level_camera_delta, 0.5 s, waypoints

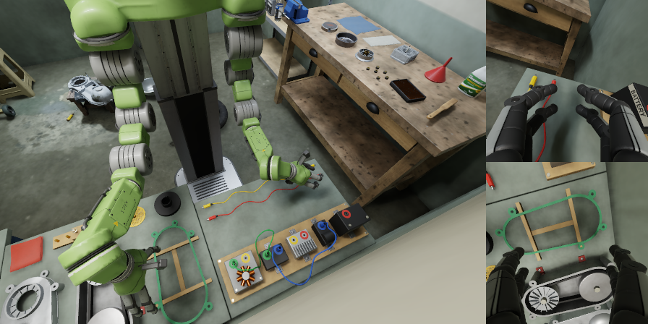R -235 670 63, 8 100 -5, 17 -6 -98, 126, tips 18 -74 147, 18 74 147, -18 74 147, -18 -74 147. L 303 738 435, 77 59 24, 47 -28 -84, 30, tips 18 23 147, 18 -23 146, -18 -23 147, -18 23 147. Base. Camera 830, 2 83 56, 100 -3 0

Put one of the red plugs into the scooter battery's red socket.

R500500500 L534523540539508490500t500500500i500500500m500500500r500499500 B500500500
